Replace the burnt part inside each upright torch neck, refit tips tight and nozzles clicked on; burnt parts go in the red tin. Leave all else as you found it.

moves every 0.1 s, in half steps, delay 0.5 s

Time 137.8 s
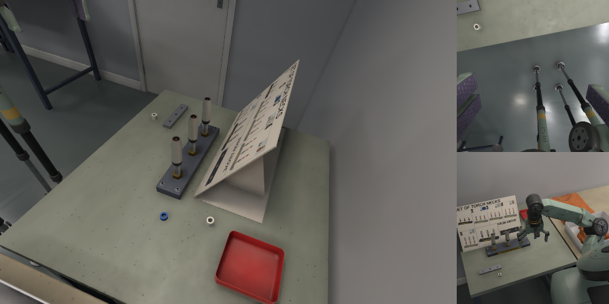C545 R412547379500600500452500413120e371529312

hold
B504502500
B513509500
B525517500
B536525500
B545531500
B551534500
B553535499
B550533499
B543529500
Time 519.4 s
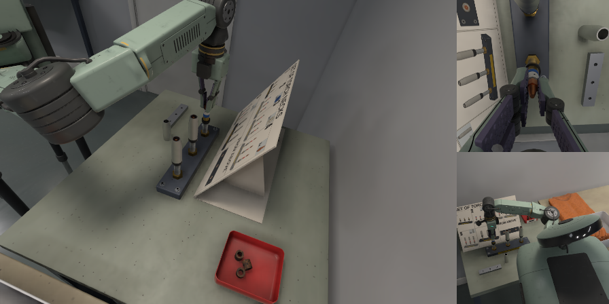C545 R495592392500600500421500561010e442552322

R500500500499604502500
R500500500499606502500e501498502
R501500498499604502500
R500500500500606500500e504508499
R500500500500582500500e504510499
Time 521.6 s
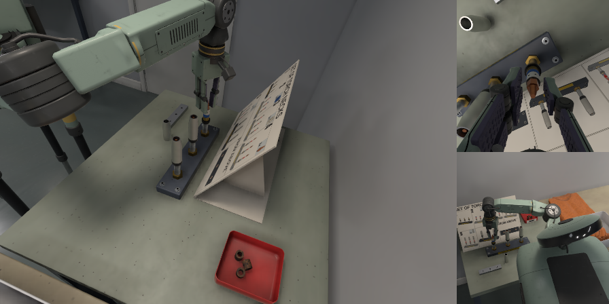C545 R495590392500600500575500566026e439545323

R416526488500490500500e464512452
R410544488499488502500e465524448
R413556491499488502500
R429558492499488502500
R450556494499488502500
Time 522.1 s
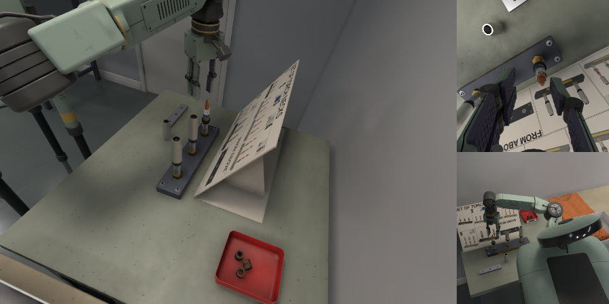C545 R486580391500600500574500567042e433540321

R466554496501486502500
R482542499502488501500
R492528500500492500500
R498514499500496500500
hold
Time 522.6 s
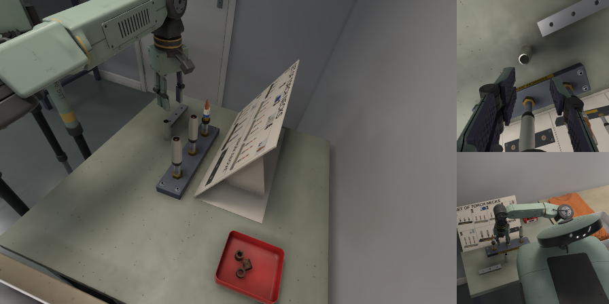C545 R467593389500600499566500575042e426546310

hold
hold
R500522500
R500546500
R499554502
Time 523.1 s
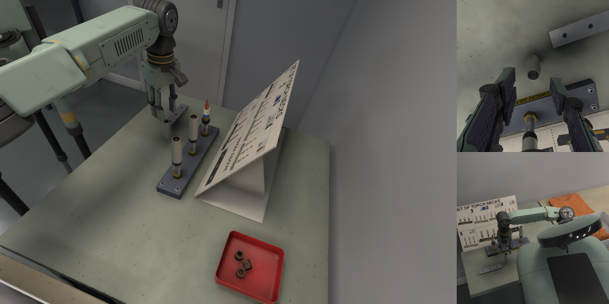C545 R465600389500600500561500579042e425549308

R501550502e509526496
R500542500
R500540500
R500532500
R500526500
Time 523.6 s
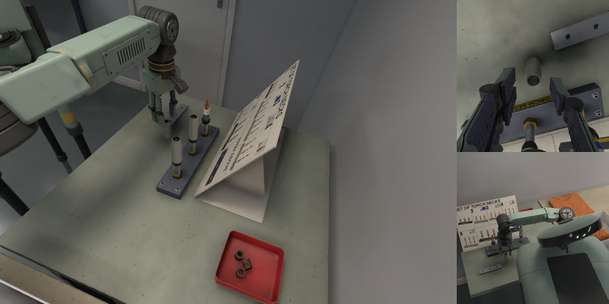C545 R465608389500600500561500579042e426552307

R500520500
R500514500
hold
R500502500
hold
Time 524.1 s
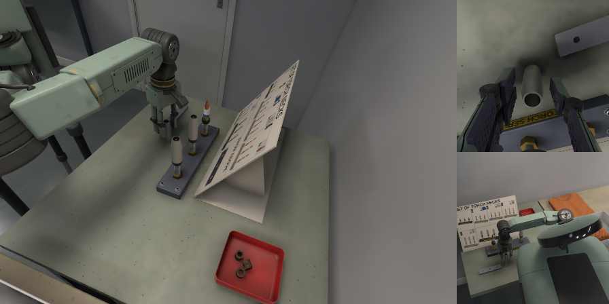C545 R465617389500600500561500579042e428557307

R500500500500500500460
R500500500500500500460
R500500500500500500460
R500500500500500500463
hold
hold
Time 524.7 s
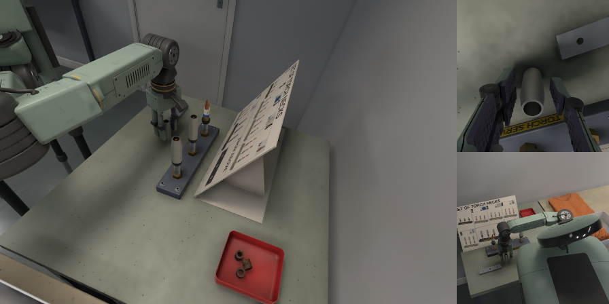C545 R465619389500600500561500579042e428558306

hold
hold
hold
hold
hold
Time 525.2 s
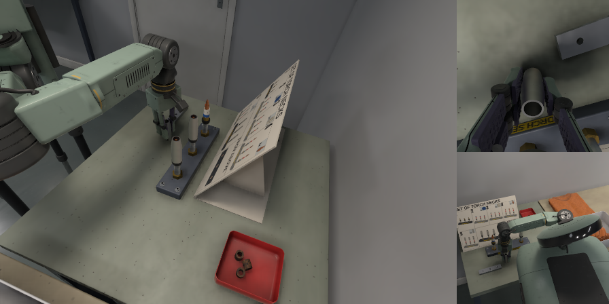C545 R465619389500600500561500579024e428558306

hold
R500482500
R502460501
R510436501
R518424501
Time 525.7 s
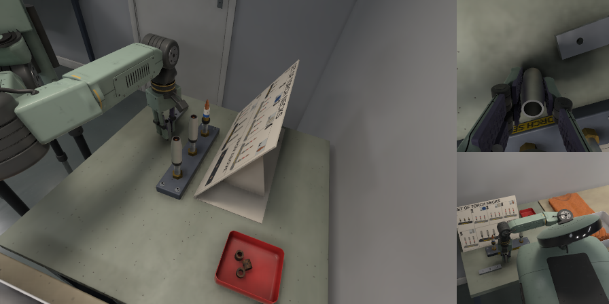C545 R465619389500600500561500579024e428558306

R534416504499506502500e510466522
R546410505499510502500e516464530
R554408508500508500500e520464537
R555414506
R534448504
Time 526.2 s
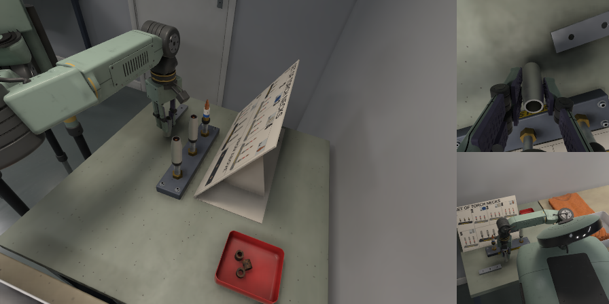C545 R467607389500600500561500579026e427552308

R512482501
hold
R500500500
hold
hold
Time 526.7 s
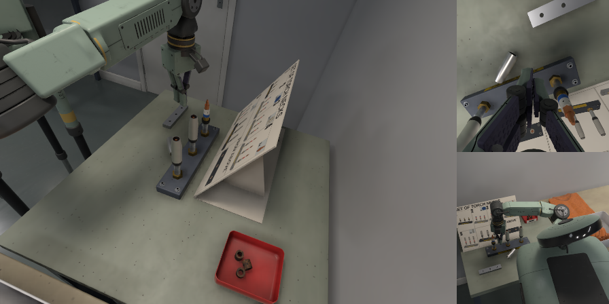C545 R478587391500600500565500576000e431544316

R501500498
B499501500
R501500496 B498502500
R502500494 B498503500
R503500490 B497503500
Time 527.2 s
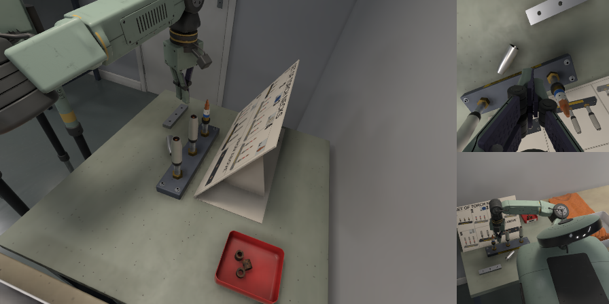C545 R478586391500600500565500576000e431544316

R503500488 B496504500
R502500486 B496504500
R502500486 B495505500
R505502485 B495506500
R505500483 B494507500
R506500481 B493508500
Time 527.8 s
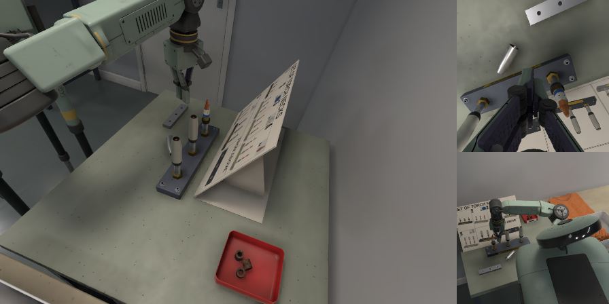C545 R479586390500600500565500576000e430545317

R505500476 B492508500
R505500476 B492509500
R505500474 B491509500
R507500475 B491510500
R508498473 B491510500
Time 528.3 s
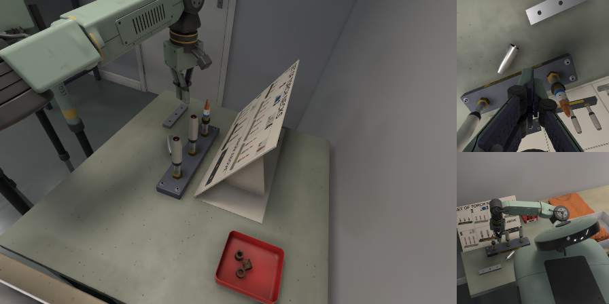C545 R479587390500600500565500576000e427546319

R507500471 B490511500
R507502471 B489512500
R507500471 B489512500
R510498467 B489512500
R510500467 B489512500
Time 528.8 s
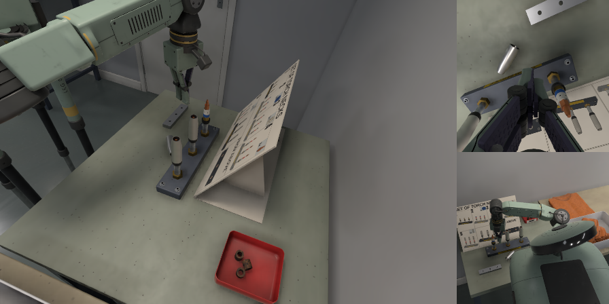C545 R478586390500600500565500576000e423547322

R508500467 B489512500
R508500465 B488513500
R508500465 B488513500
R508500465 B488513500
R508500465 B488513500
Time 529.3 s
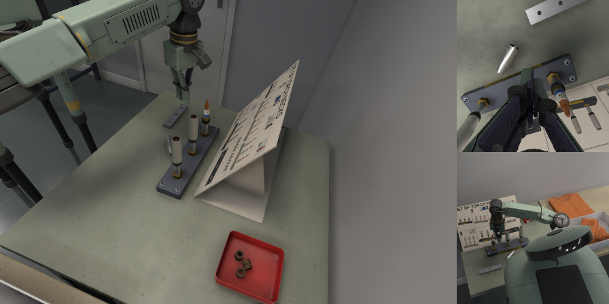C545 R479586390500600500565500576000e418548327

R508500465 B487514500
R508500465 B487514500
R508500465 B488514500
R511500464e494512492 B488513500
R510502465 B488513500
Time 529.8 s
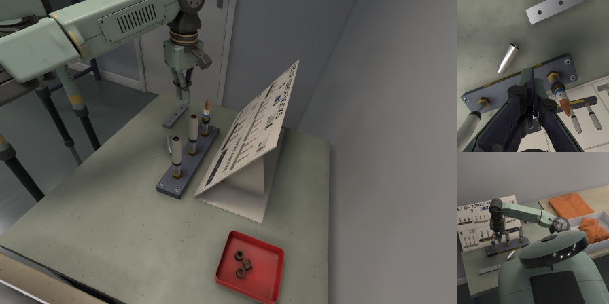C545 R478586390500600500565500576000e412550333

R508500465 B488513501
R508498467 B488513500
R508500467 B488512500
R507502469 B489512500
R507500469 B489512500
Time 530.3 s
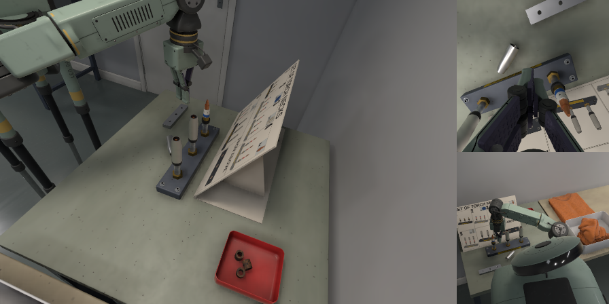C545 R479586390500600500565500576000e408552340

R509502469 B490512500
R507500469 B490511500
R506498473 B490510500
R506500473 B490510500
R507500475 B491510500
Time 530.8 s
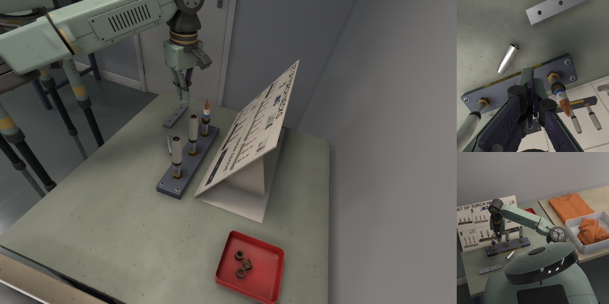C545 R478586390500600500565500576000e404553347

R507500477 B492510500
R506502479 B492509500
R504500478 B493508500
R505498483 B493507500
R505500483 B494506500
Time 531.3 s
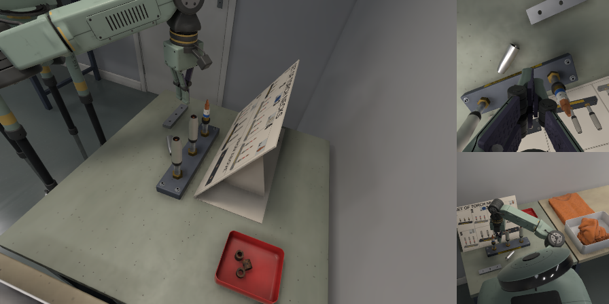C545 R478586390500600500565500576000e401554354

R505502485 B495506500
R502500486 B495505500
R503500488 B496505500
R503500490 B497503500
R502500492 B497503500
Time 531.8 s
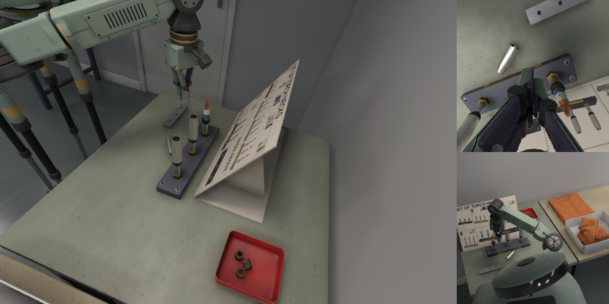C545 R479586391500600500565500576000e399554358

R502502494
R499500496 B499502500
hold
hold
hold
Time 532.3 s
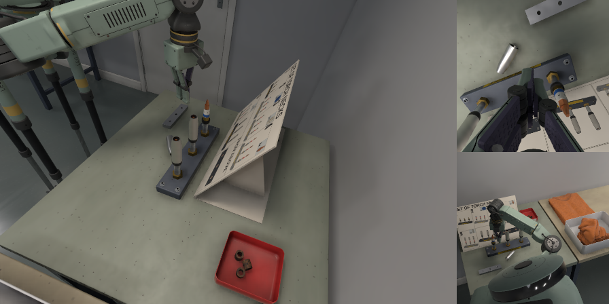C545 R479586390500600500565500576000e398555361

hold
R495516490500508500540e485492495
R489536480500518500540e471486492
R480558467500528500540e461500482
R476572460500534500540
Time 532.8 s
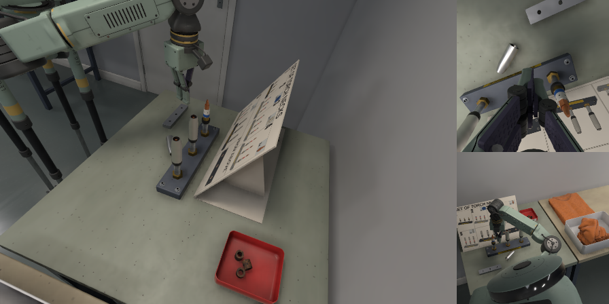C545 R479587390500600500565500576000e398555362

R477576458500538500500
R478568460500538500500
R482558468500538500500
R485546475500536500500
R489534482500530500500
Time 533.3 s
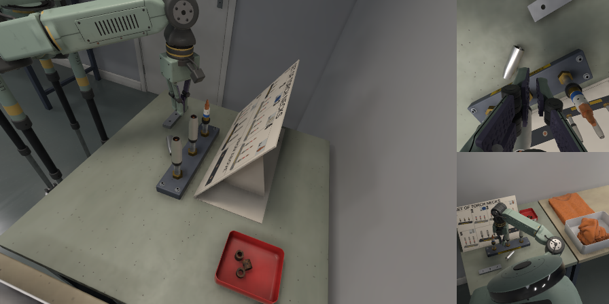C545 R475599383500600500580500561021e391555358

R493522488500522500500
R496510493500512500500
hold
R500500500
hold
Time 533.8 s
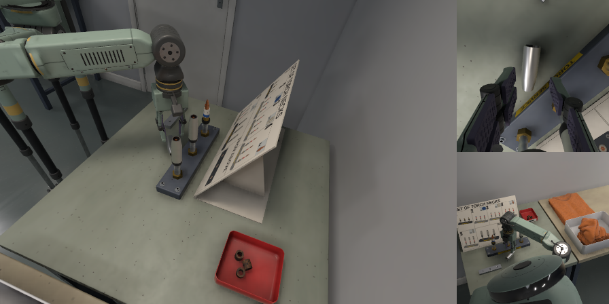C545 R471611377500600500593500535041e384560354

hold
hold
R502500501
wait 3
R500516500500502500495
R500532500
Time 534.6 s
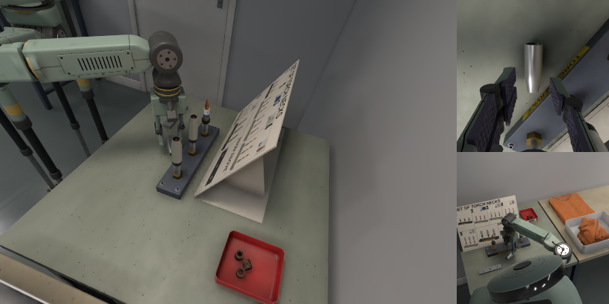C545 R471613376500600500595500531041e383560354

R498540499
R498536499
R498530499
R500524500
R500518500
R500512500
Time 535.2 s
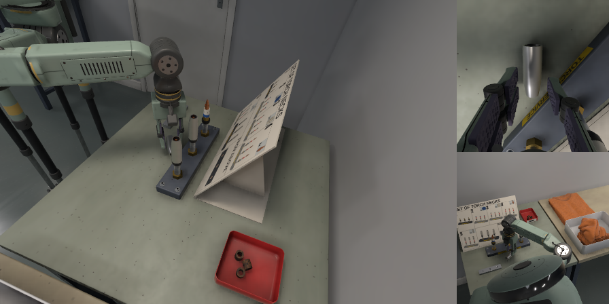C545 R471618376500600500595500530036e383563354

R500506500
hold
R500500500500500500464
hold
hold
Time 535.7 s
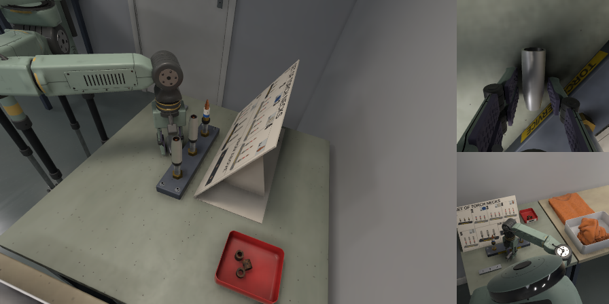C545 R470624376500600500595500530036e383565353

hold
hold
hold
hold
hold
